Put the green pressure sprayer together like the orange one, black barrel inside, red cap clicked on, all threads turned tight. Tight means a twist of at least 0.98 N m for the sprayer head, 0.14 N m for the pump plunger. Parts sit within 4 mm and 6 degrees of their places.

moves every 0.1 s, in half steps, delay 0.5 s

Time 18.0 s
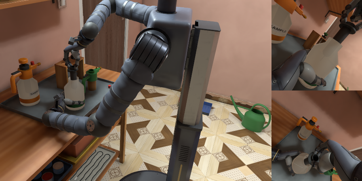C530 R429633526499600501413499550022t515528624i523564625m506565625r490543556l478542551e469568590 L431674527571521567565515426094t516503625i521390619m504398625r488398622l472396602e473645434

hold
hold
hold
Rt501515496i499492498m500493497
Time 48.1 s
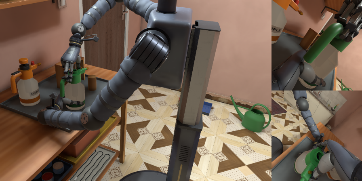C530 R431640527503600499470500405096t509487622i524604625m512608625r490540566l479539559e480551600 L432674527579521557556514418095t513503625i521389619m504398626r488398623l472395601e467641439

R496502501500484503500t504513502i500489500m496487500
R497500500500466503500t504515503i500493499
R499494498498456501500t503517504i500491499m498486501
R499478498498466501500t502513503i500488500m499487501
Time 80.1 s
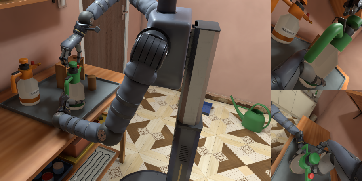C530 R429624527498600500436499423052t515513624i524580626m506580625r490540566l479539560e488546605 L431674528555521581580514442095t515503625i521389619m504398627r487397623l472395601e484650428

R500500500t500504500i500496500m500496500
Ri500496500m500496500
Rt500504500i500496500m500496500
Ri500496500m500496500
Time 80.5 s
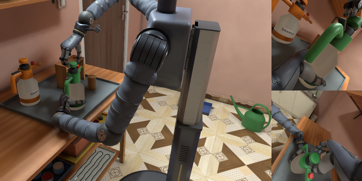C530 R429625527498600500436499423044t515517624i523576625m506576625r490540566l479539560e488546606 L431674528555520581580515442095t515503625i521389619m504398627r487397623l472395601e484650428

Rt500499500i500501500m500496500
Rt501506499i500498499m500498499
Rt502521495i499491498m500492497r500501498l500501498
R500500500500502500500t503535489i498484496m500486494r500500497l501500497
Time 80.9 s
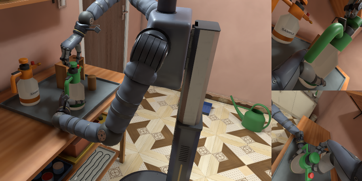C530 R429625527498600500436499423036t515520624i524571625m506571625r490540566l479539560e488546606 L431674528555520581580515442095t515503625i521389619m504398627r487397623l472395601e484650428

R500500500500516500500i498484496m500485494
R502500499500534500500t503533489i498482495m499483494r500500497l501500497e498490494 L500500500500498500500
R502502499500548500500t504533488r500500497e495516504
R500502500500560500500t505534487i498482495l500500498e488532504
R498500501500570500500t505537486i498481495m500482493r500500497l500500498 L501500502498498501500
R498502501500584500500l500500498 L500500500498496501500
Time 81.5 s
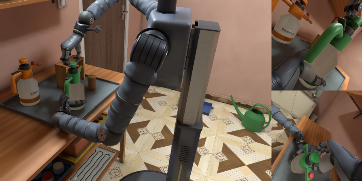C530 R429625527499600500434499425032t515523624i524570625m506570625r490540564l479539557e488544605 L431674528555520581580514442095t515503625i520389619m504398627r487397623l472395601e484650428

R499502498500598500500t505537486i497480494m500481492r500500497l500501498 L500500500500496500500
R499502498500606500500r499501498l500501498 L500500500500496500500
R497502500500610500500e434492412 L500500500498496501500
R498502501500612500500 L500500500498494501500
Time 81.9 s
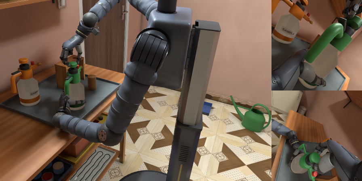C530 R430625527499600501410499455031t514523624i524570625m505569625r491540561l479539555e486548605 L431674528554520581581514443095t515503625i521389619m504398627r487397623l472395601e485650428

R500502500502612499500t506537485r500501499l500501499
R500502500502612499500 L502500499498496501500
R500502500502610499500e463518430 L502500499498494501500
R501502502500610497500t507537486r500501499e474498431 L500500500500494500500
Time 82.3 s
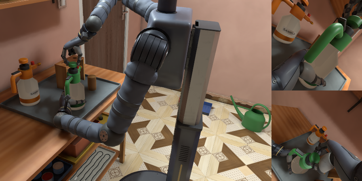C530 R429625527499600501404499528031t514523624i524569625m506569625r490540558l479540552e474548591 L431674528552520583582514445095t515503625i520389619m504398627r487397623l472395601e486650427

R503502500500612497500e481494441 L500500497501494502500
R503502500500612500500e486494450 L500500497500494503500
R500502500500612500500e491500466 L500500500498494501500
R498502501499612498500
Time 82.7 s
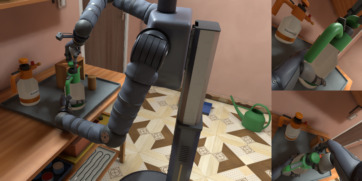C530 R429625527500600501456499590031t513523624i524569625m506569625r490541557l478541551e464551574 L431674528549521585584514448095t515503625i520389619m504398627r487397623l472395601e488651427

R500502500499612498500 L499500498498496501500
R500502500497612500500 L499500498498494501500
R500502500497610500500 L499500498500494500500
R500502500497612500500 L500500500501494502500
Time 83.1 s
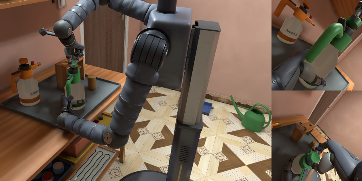C530 R430625527500600501538499593031t514523624i524570625m506569625r490542556l478541551e461550564 L432674528546520586586514451095t515503625i520389619m504398627r487398623l472395601e490651426

R500502500497612500500 L497500500500494503500
R500502500497612500500 L497500500498494501500
R500502500498612501500 L500500500
R499502498498612501500 L500500500500496500500
